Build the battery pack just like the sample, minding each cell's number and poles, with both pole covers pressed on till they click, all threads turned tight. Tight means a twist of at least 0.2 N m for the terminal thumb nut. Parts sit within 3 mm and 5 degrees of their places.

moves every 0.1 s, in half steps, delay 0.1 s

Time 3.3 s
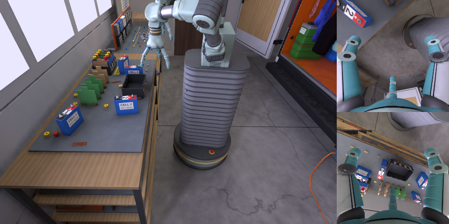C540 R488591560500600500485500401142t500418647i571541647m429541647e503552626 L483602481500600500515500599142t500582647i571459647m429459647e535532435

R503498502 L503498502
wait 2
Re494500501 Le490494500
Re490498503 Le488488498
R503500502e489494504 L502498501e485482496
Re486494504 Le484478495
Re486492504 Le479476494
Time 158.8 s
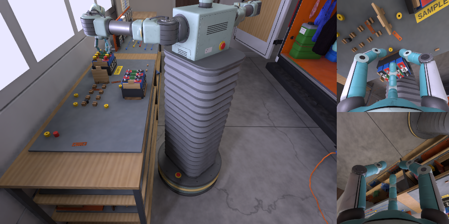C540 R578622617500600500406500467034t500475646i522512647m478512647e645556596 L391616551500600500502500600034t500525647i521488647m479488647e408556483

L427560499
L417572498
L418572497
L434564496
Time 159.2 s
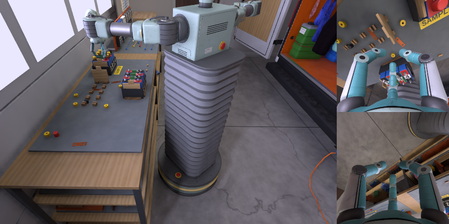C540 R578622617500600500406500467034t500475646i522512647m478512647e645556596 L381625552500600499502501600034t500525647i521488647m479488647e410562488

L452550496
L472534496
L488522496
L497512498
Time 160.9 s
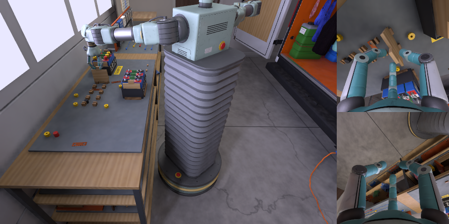C540 R578622617500600500406500467034t500475646i522512647m478512647e645556596 L373643551500600500502500600034t500525647i521488647m479488647e413571494

hold
Lt500495500i496502500m504502500
Li495503500m505503500
Lt500495500
Lt500495500i495503500m505503500
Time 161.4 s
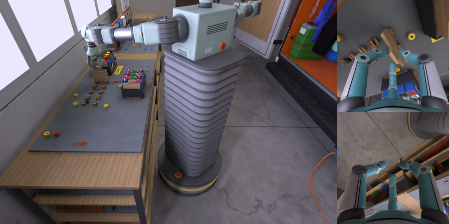C540 R578622617500600500406500467034t500475646i522512647m478512647e645556596 L373643551500600500502500600026t500521647i518489647m482489647e413571494

Lt500495500i495503500m505503500
Lt500495500i495503500m505503500
Lt500495500i495503500m505503500
Lt500495500i495503500m505503500
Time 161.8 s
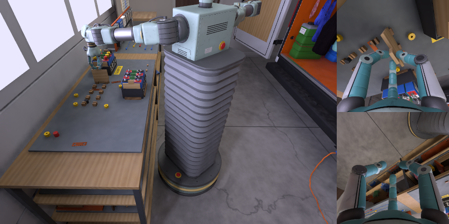C540 R578622617500600500406500467034t500475646i522512647m478512647e645556596 L373643551500600500502500600015t500516647i513492647m487492647e413571494

Lt500500499i495503499m501501499
Li494504499
Li494504499
Lt500494498i495504497m505504497
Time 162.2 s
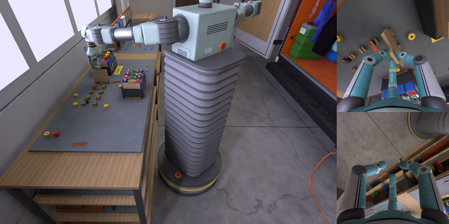C540 R578622617500600500406500467034t500475646i522512647m478512647e645556596 L373643551500600500502500600011t500516647i509494647m489493647e413571494

Lt500485494i487509491m515509492
Lt500478489i480513483m523514484
Lt500477487i479515481m523514483
Li479516482m520515484
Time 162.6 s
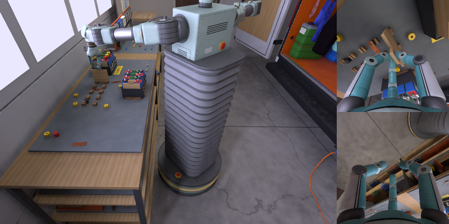C540 R578622617500600500406500467034t500475646i522512647m478512647e645556596 L373643551500600500502500600003t500513646i505495645m494495644e413571494

hold
L502492497i480516483
L502488497
L502478497
L501468496
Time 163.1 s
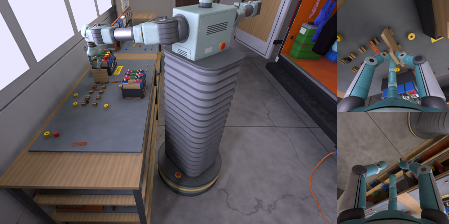C540 R578622617500600500406500467034t500475646i522512647m478512647e645556596 L373642551500600500502500600003t500514646i505495645m494495644e412571493

L501452496i481517483m519516485
L504436495
L511408496
L521380496
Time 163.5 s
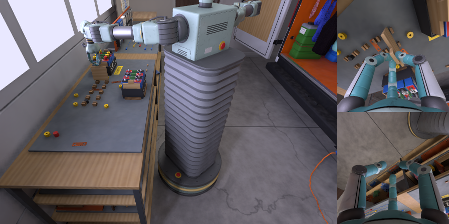C540 R578622617500600500406500467034t500475646i522512647m478512647e645556596 L373634551500600500502500600003t500514646i505495645m494495645e411566492

L547364496i482517483m518516484
L578366495
L615394494
L642424495i478514481m521514483
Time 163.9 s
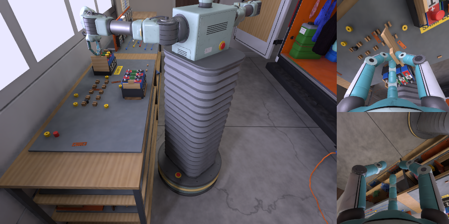C540 R578622617500600500406500467034t500475646i522512647m478512647e645556596 L383614551499600500502500600003t500514646i505495645m494495645e409554485

L659458493
L667478495
L671492493i478515481
L673498494
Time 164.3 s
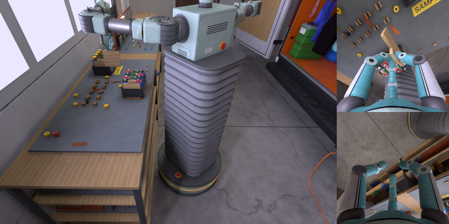C540 R578622617500600500406500467034t500475646i522512647m478512647e645556596 L408608550499600500502500600003t500514646i505495645m494495645e408552480

L666500493
L656500493
L627498494
L598498496
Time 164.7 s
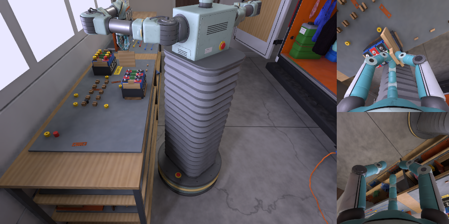C540 R578622617500600500406500467034t500475646i522512647m478512647e645556596 L433609550499600500502500600003t500514646i505495645m494495645e409554484

L559502496
L531508496
L511508496501500498500
L502506497
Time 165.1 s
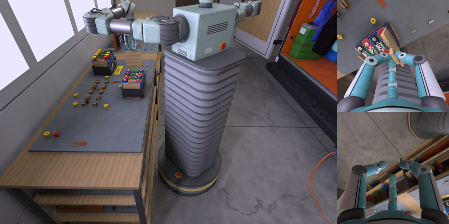C540 R578622617500600500406500467034t500475646i522512647m478512647e645556596 L440610550500600500502500600003t500514646i505495645m494495645e409555487

hold
hold
hold
L499508492502500497500
L497518488505500497500
